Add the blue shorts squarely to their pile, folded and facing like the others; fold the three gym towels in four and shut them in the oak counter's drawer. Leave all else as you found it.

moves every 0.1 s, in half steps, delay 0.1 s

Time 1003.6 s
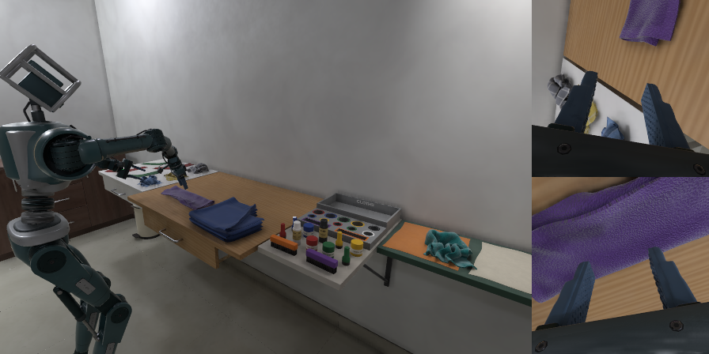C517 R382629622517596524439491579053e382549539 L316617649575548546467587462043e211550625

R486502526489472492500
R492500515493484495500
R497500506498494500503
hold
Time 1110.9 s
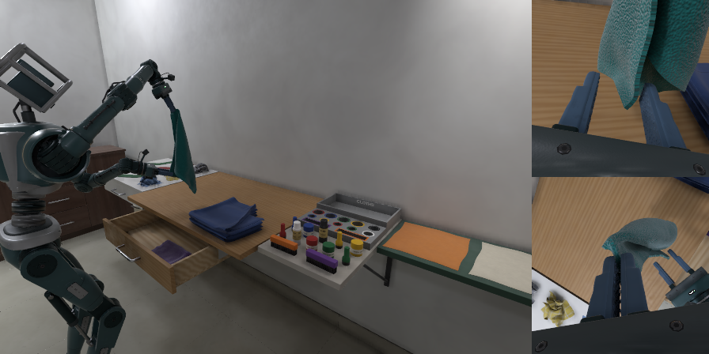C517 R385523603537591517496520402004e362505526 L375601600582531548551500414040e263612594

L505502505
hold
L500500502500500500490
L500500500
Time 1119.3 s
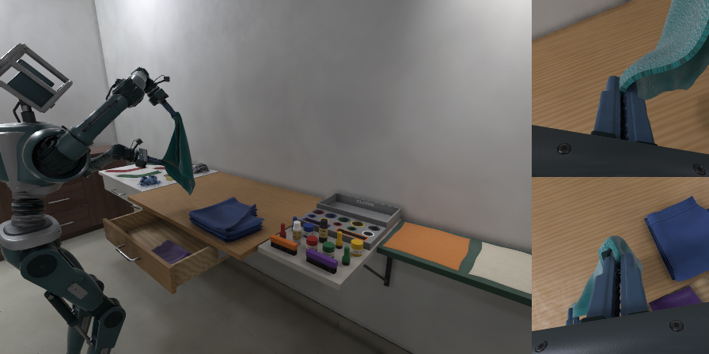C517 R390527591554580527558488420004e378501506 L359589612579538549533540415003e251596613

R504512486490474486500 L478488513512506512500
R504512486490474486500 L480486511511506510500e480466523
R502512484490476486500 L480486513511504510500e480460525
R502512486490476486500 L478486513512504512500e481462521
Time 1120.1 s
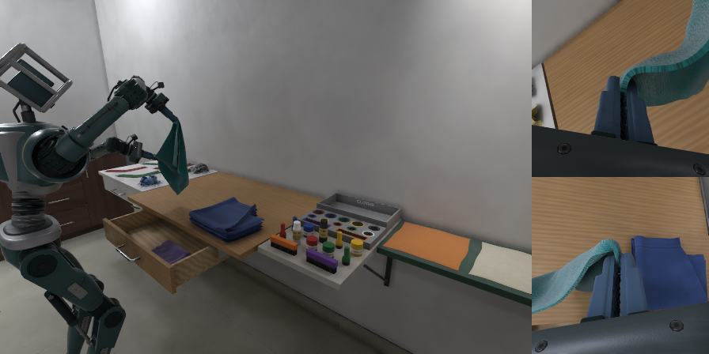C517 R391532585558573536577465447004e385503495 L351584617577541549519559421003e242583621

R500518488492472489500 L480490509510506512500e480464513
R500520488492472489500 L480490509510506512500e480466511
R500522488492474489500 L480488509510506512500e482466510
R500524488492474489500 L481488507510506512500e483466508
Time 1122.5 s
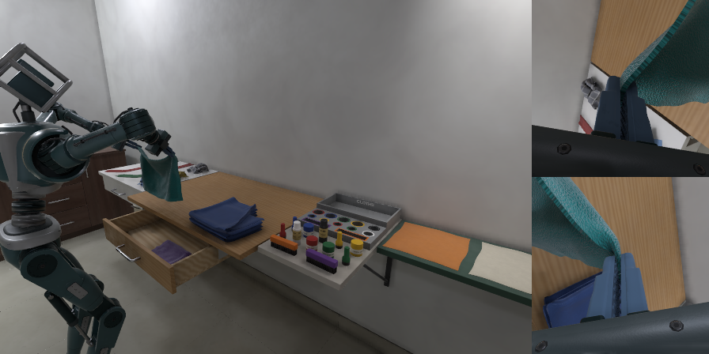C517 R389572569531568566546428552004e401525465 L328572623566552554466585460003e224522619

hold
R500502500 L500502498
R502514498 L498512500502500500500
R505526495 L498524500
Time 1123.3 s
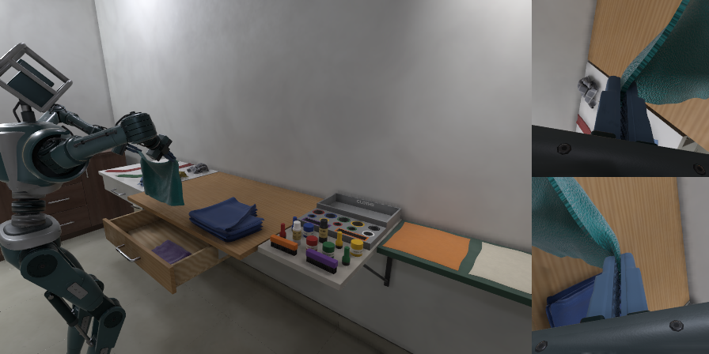C517 R390578568531568566546428552004e402528464 L328578623566552554466585460003e225525621

R505532491 L496532499
R505530493 L496528499
R503518496 L496518499
L498506500502500500500
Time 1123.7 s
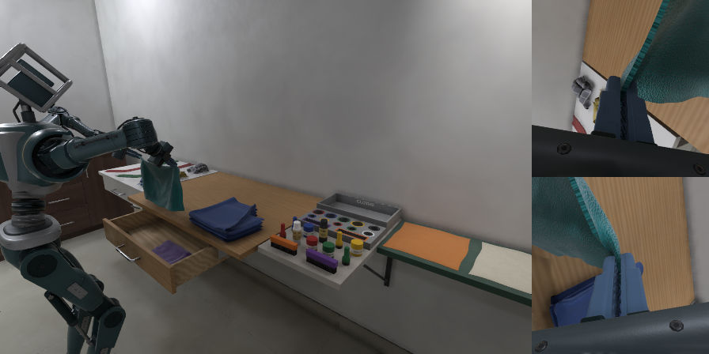C517 R391585566531568566546428552004e403532463 L327585623566553554465585460003e226528622

hold
hold
hold
hold
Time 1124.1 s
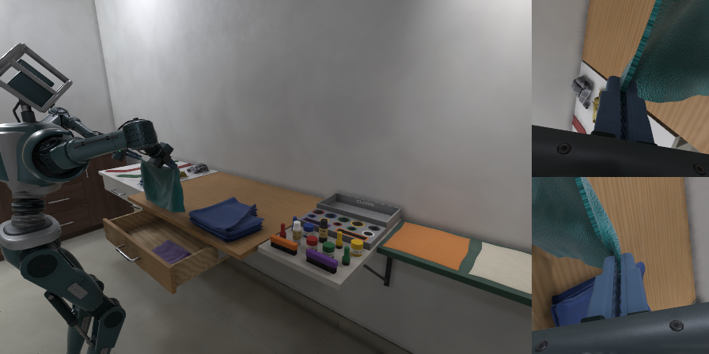C517 R392586566531568566546428552004e403533462 L327586623566552554465585461003e226529622

R509512509500498500500 L508512511
R517522519 L517522521
R523528524e503504521 L523528526498500500500
R523526524e503504521 L523526526
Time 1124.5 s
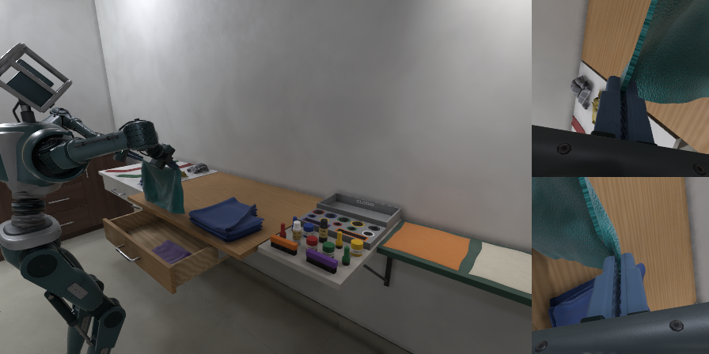C517 R393587568531568567546428552004e404534464 L328587625566552554465585461003e228530623

R521524523e503504523 L521524525
R521524523 L521524523
R521524523500500502500 L521524523
R521524523 L521524525
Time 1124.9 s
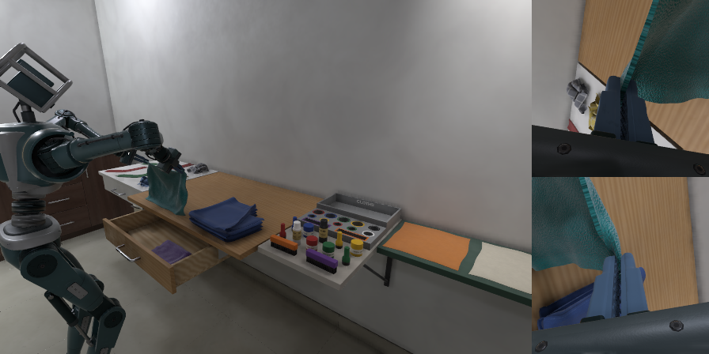C517 R398593573531568567546428552004e404535469 L333594631566553554465585460003e233532624

R521524523498498502500 L519524523
R521524525 L519524523
R521526525 L521526523
R521528525 L521528525
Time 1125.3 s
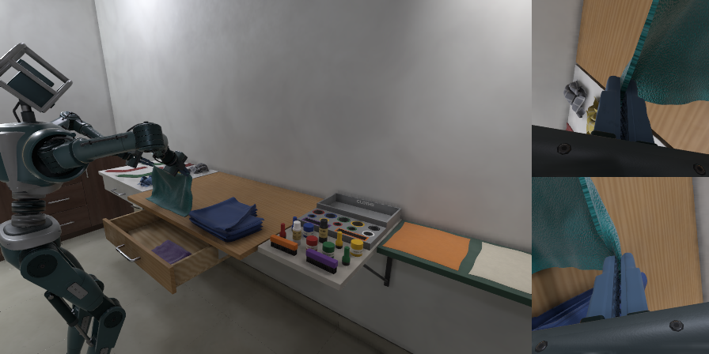C517 R403599579529569566547429553004e405537474 L338599636566553553465585460003e237535625

R521528523498500500500 L521528525500500502500
R521530523 L519530523
R519532521498500502500 L519532521
R517534521e498508528 L517534521498500502500
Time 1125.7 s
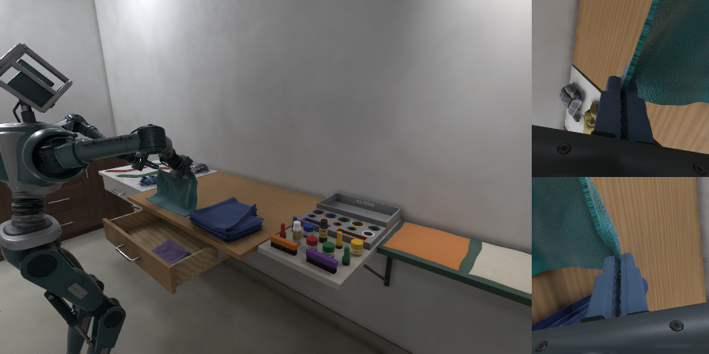C517 R407605584529570565547430554004e405540480 L343605641566553553464584460003e243538626

R517534519 L515534518
R516536516498500500500 L513536518
R514540514498500502500 L514540516500500502500
R512538514 L512538514
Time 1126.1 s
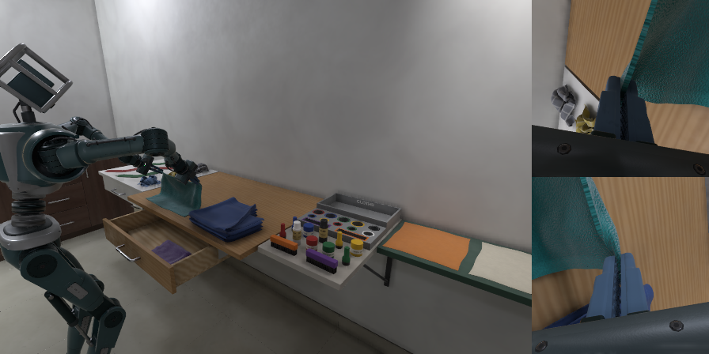C517 R411613588529571565548431554004e405543485 L346613646565554553464583459003e247543627

R507524507 L507524507
R502508502
hold
hold
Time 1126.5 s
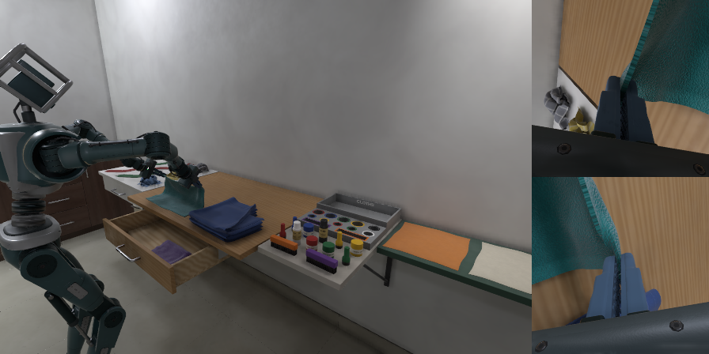C517 R413618590528571564548431554004e405546488 L348618647565555553463583458003e250546627

hold
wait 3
R493514495498500500500 L490514497498500502500
R484526487 L483526491
R480532485 L480532487498500502500
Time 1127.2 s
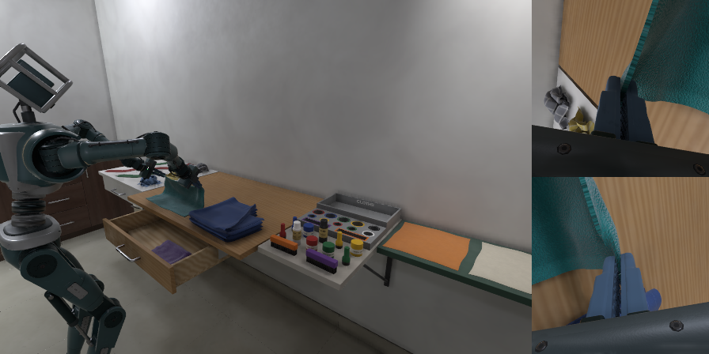C517 R412619590528571564548432555004e405546488 L347619647564556553463583458003e250546627

R482530483498500502500 L480530485498500502500
R481528481 L480530483498502502500
R481528481 L481528481
R481526479e501510492 L481526479498500502500
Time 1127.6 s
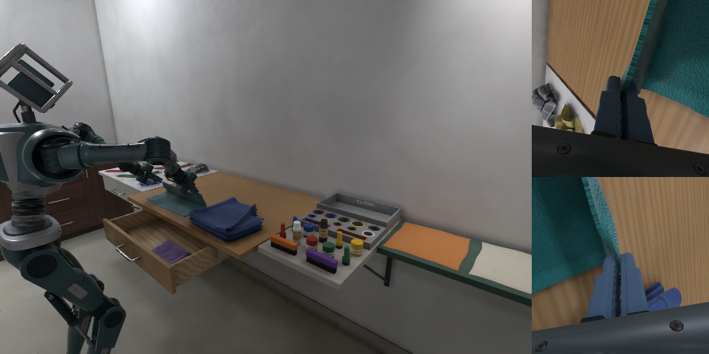C517 R408626586528572563549433555004e405551486 L343626644564557551462582457003e248550627

R481526477498498502500e501508490 L481524477
R483524479e502512488 L481524477
R483526479e499518490 L481526479500500502500
R483526481498500500500 L483524481498500502500
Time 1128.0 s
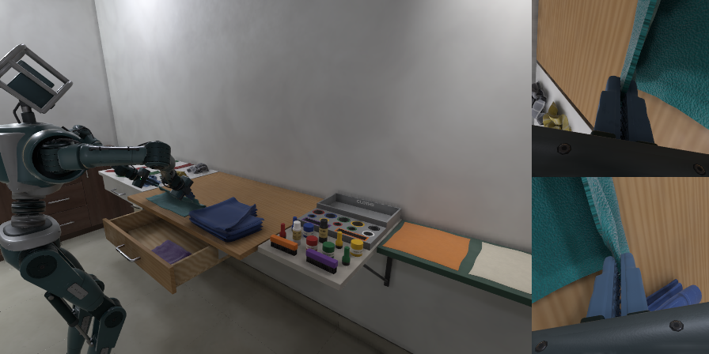C517 R404631581527573563549433556004e405554484 L339631639564558551461581456003e246554627

R485526482 L485526482498500502500
R485528482 L484530484
R486524484 L486524484498500502500
R484526484 L486524484
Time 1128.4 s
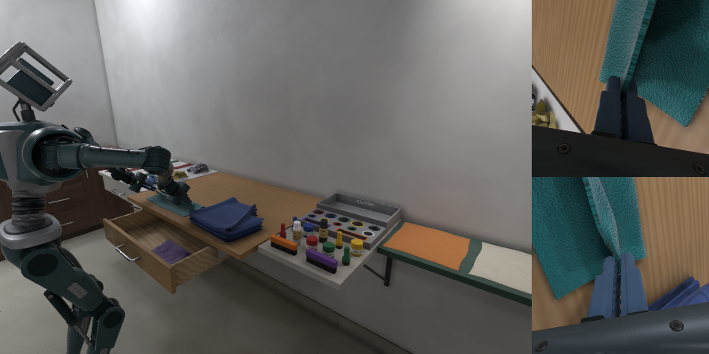C517 R401637577527573562549433556004e405558482 L335637635563559550461580455003e245557627

R486526484 L486524486498500502500
R488526486 L486526486
R488524486 L488524486498500502500
R491514491 L493516491
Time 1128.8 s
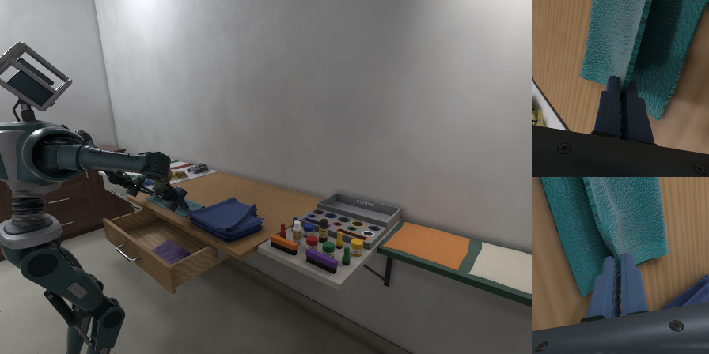C517 R398642574527573563549433556004e405563480 L332642632562561549460579454003e245560627

R498504498
L500500500
hold
hold
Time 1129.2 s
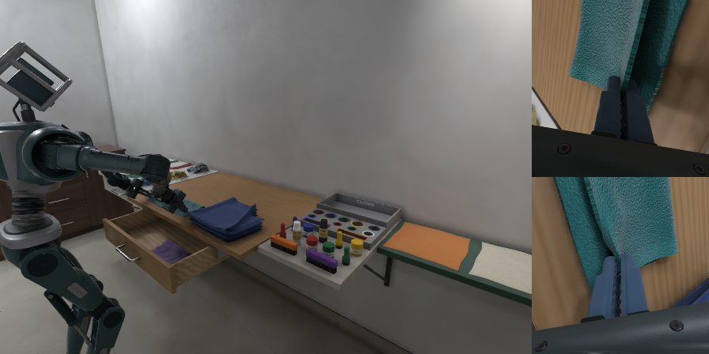C517 R397644573527573563549433556004e405564480 L332644631562561549460578453003e245561626

R496502497 L497500495
R491502491500500500500 L491500491502500502500
R491502491 L491500491
L495500495
hold
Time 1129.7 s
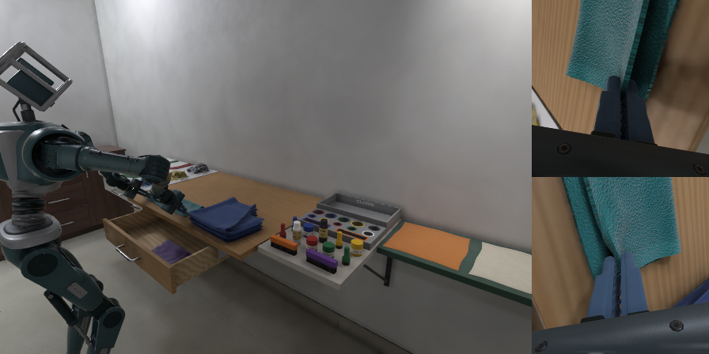C517 R395644572528573563549433556004e405565479 L330644629562561549459578454003e244561626

hold
R500500500500500500510 L502500500500502500505
R500500500500500500505
R500502500500500500503 L500500500500500498507
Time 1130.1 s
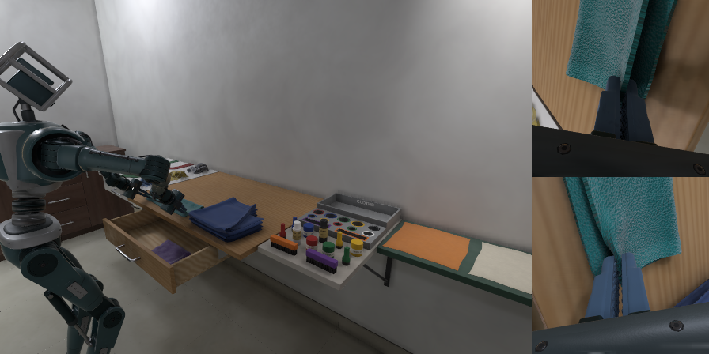C517 R395644572528573563549433556005e405565479 L330644629562561549459578454003e244561626

hold
R500500500500500500510e499508494 L500502498500500500507
hold
R501500496
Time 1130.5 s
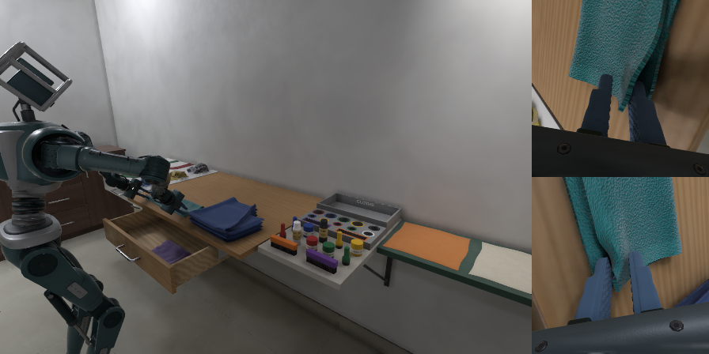C517 R395644572528573563549433556020e404566478 L331644630563560550460579454019e244562626

R497492492 L493500493
R494482485 L486492486
R491470476 L477480478
R488462472 L475468478
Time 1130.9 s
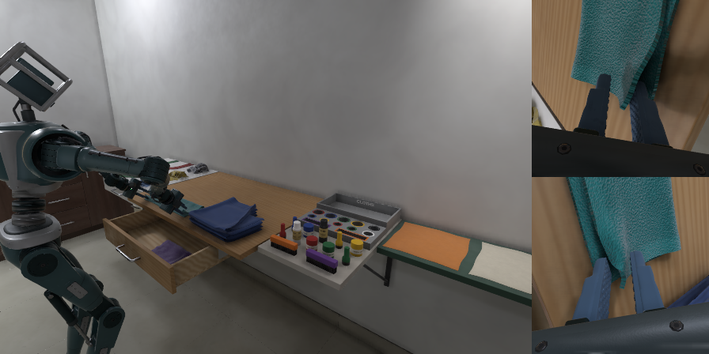C517 R395643570528573563549433556020e405565476 L329643628562561549459579454020e243561626

R489462476 L477466480
R492468483500502502500 L478468487
R495478491499512506500 L485474494498498498500
R499484496499522510503 L490476501497498495500
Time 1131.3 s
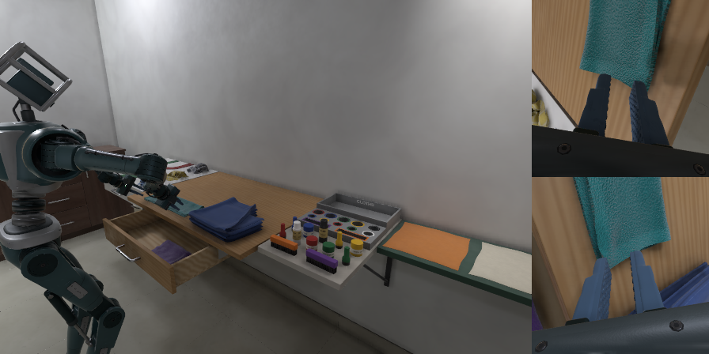C517 R392635565528573563550433555020e405561470 L324636624562561549459579454020e237557627

R498488500498528514500 L492476503497498495500
R498488502500530514500 L492478503496498497500
R495490503498530512500e500500526 L492478503496498497500
R493490505498528512500e500498528 L492478503497498495500
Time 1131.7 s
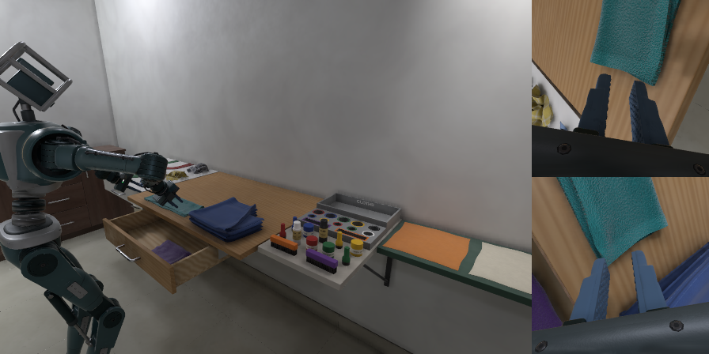C517 R392632565533576556565439545023e405561472 L321631624563560549462579452020e232555626

R491488507498528514500e500496528 L489480504497496495500
R491490507498528514503 L489478504497496495500
R491492509498530512500 L489478504496498497500
R488492512498530512500 L491478505496498497500
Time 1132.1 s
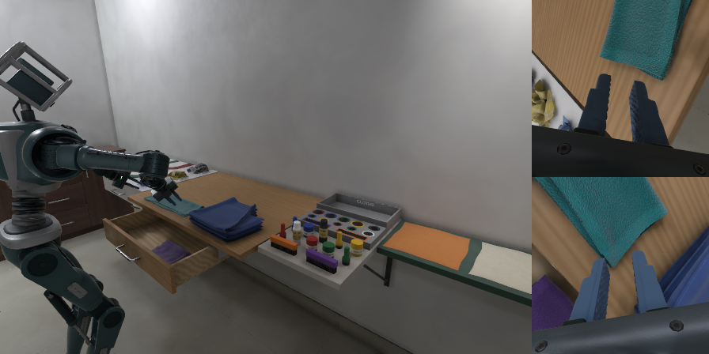C517 R390629566536580548579447530026e405561478 L319626625564560549466579449020e227552626

R486492512498528514500 L491480507497498495500
R486492514500528514503 L489480504497498495500
R483492518500528512500 L489480504497498495500
R481494519498528512500 L489482506496498497500
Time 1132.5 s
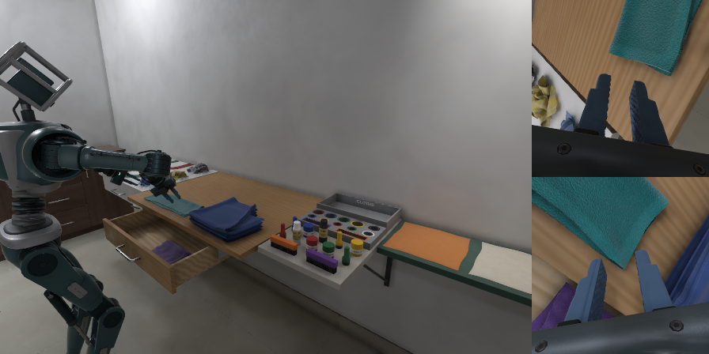C517 R388628568537584539589455512029e404562485 L317621626565559548468578446020e221550624

R481494521498530514500 L489482506496498497500
R480494523498530514500 L489480506497496495500
R480494525498528514500 L489480506497496495500
R480494529498528514504 L489482508497498495500
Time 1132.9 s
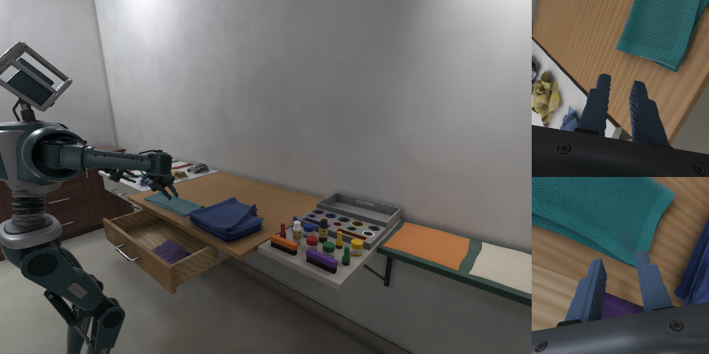C517 R384626573536588530593464492029e402564494 L315617628565559548472577443020e216549622

R477494531498528512500e483500548 L489484508496498497500
R477496535498528512500 L489484508496498497500
R478496539498530512500 L489482508497498495500
R476496539498530514500 L487484508497498495500
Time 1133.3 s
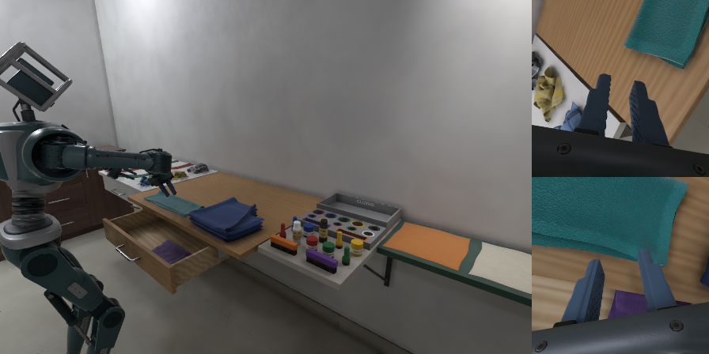C517 R379625580533592521592473473033e398565504 L312614629566559547474577441020e210548620

R475498543500528514500 L487486508497498495500
R475498545500528514504 L487486508497498495500
R473498549498528512500 L489484508496498497500
R472498552498528512500 L487486508496496497500
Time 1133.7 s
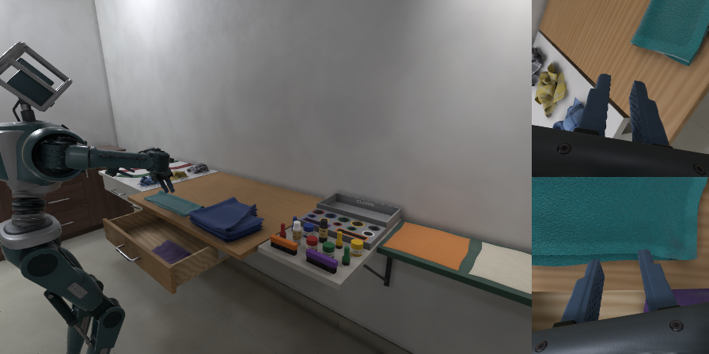C517 R374625589527595513586482453037e392566515 L309610631567557547478576439020e204548617

R473500557498528512500 L486486510497496495500
R478500553500526512500 L486488510497498495500
R485500534501516508500
L498498502
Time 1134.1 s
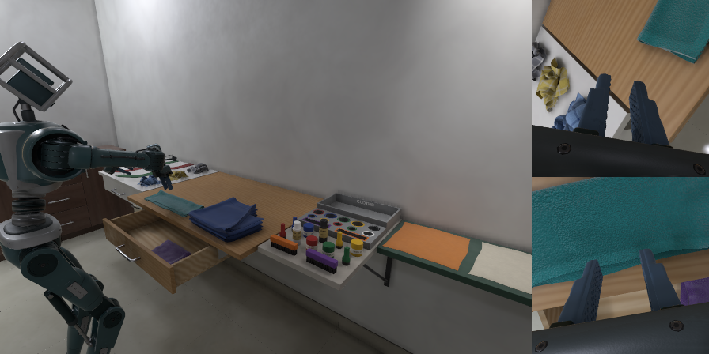C517 R368624601520598507576489436037e382567527 L306607633568557547481575436020e199548614

hold
R500500500500500500500
R500500500
hold
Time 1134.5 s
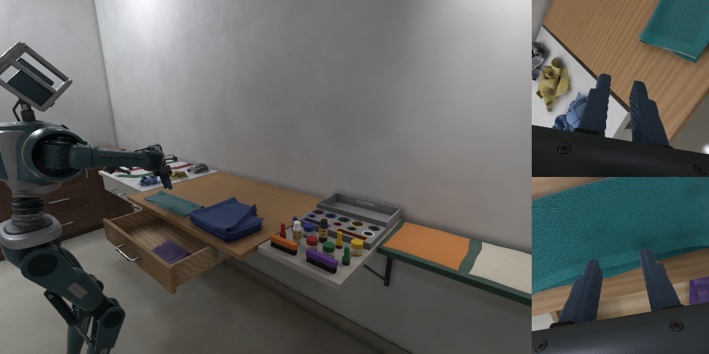C517 R367625602519598506575490434037e381567528 L306607633568557546481575436020e198548613

hold
hold
B500501500
B500505500
B501511500
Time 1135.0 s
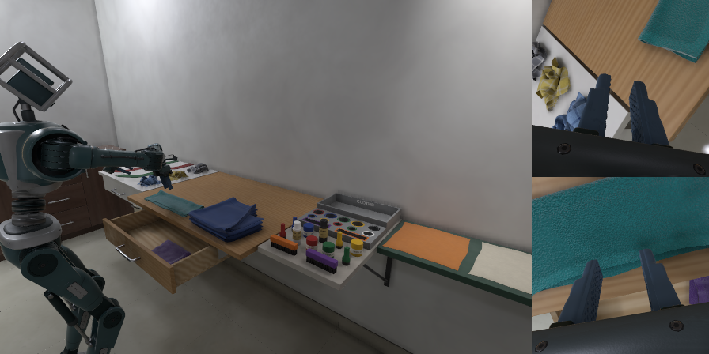C517 R367625602519598506575490434037e381567528 L306607634568557547481575436020e198548613

B502517500
B502522500
B503527500
B503531500
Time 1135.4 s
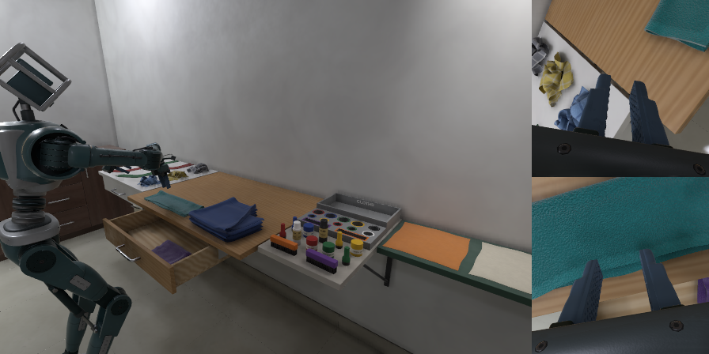C517 R363625607519598506575490434037e376567533 L301607638568557547481575436020e194548618

B503533501
B503535501
B504536500
B504536500
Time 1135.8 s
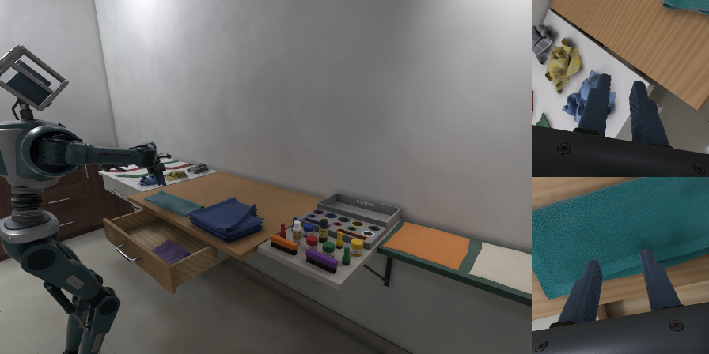C517 R353625618519598506575490434037e367567544 L291607649568557547481575436020e184548628

B503534500
L500500500 B503532500
B503529500
B503526500
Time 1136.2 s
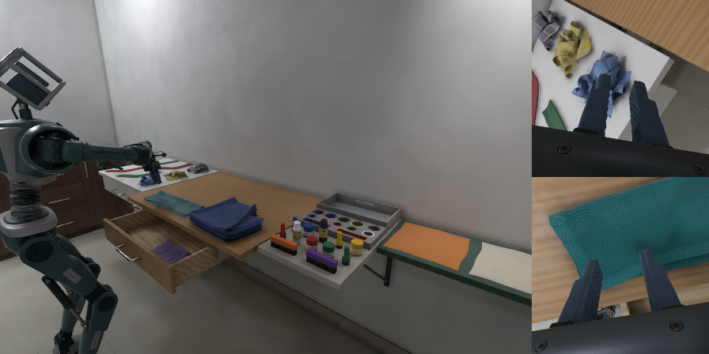C517 R343624629519598506575490434037e356567555 L281607660568557547481575436020e174548639

B502521500
B501515500
B501510501
hold
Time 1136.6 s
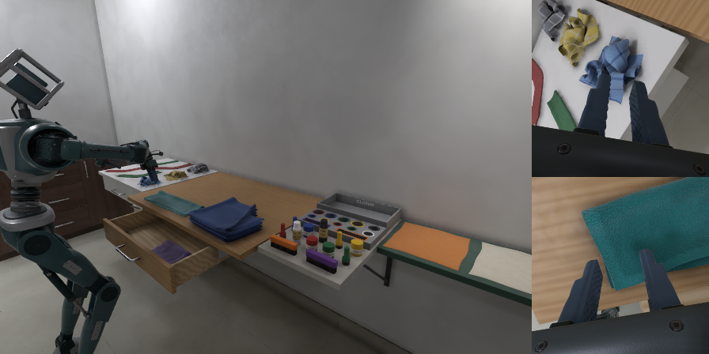C517 R336625636519598506575489434037e350567562 L275607667568557547481575436020e167548646

hold
hold
hold
hold
